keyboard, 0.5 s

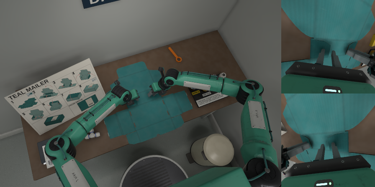R 153 1135 415, -40 91 -15, 85 42 32, 24. L 50 1136 376, 40 91 15, 85 -42 32, 24. Base. Camera 1163, 7 94 34, 100 -8 0

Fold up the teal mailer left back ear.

R> d37 r58 w11 i3 l7 z5 L> a28 r62 s20 k3 j8 z17 B 0 0 0.1
